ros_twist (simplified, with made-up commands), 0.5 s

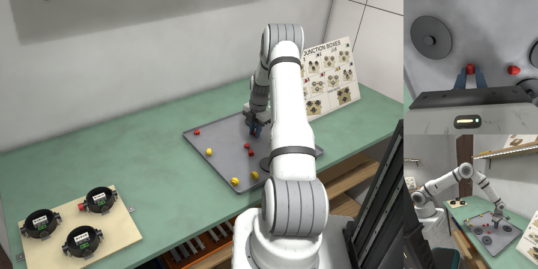R 104 -623 24, 0 0 -100, -72 69 0, 20. Base. Camera 189 457 824, 9 -79 -60, -99 -12 0

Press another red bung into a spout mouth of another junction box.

twist: {linear: {x: 0.084, y: 0.071, z: 0.125}, angular: {x: 0.01, y: 0.00, z: -0.02}}
gripper: {position: 0.000}
cmd_vel: {linear: {x: 0.000, y: 0.000}, angular: {z: 0.000}}
